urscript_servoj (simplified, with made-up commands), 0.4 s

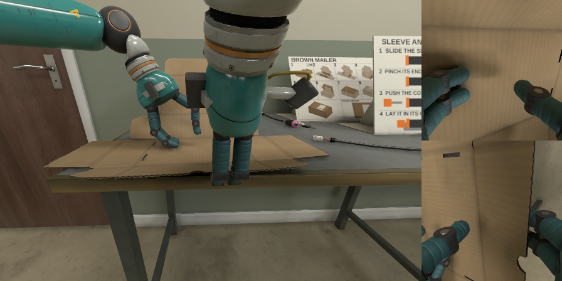R joints 116 44 -88 138 -123 93 121, 403 -38 838, 51 2 -86, -86 -2 -52, 46, tips 0 -31 145, 12 31 147, -12 31 147. L joints 96 55 -64 96 -84 67 -29, 536 33 831, 2 -46 -89, 2 -89 46, 44, tips 0 31 146, 12 -30 147, -12 -30 146. Torso joints 379. Base. Head -4 20. Camera 186 -7 943, 94 -6 -34, -7 -100 0
right: servoj([2.0327, 0.7649, -1.5403, 2.4086, -2.1415, 1.6215, 2.1053])
right: rq_move(163)
right: set_thumb([0.000, -0.031, 0.145])
right: set_index([0.012, 0.031, 0.147])
right: set_middle([-0.012, 0.031, 0.147])
left: servoj([1.6780, 0.9517, -1.1142, 1.6760, -1.4679, 1.1658, -0.5132])
left: rq_move(166)
left: set_thumb([0.000, 0.031, 0.146])
left: set_index([0.012, -0.030, 0.147])
left: set_middle([-0.012, -0.030, 0.146])
set_torso([0.379])
set_base([0.000, 0.000, 0.0000])
set_head([-0.0683, 0.3503])

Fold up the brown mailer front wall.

right: servoj([2.0824, 0.8722, -1.4223, 2.1769, -1.8699, 1.4904, 1.7715])
right: rq_move(189)
right: set_index([0.012, 0.029, 0.146])
right: set_middle([-0.012, 0.028, 0.146])
left: servoj([1.6523, 0.9443, -1.1222, 1.6584, -1.4769, 1.1453, -0.5381])
left: rq_move(125)
left: set_thumb([0.000, 0.031, 0.145])
left: set_index([0.012, -0.050, 0.149])
left: set_middle([-0.012, -0.050, 0.149])
set_torso([0.378])
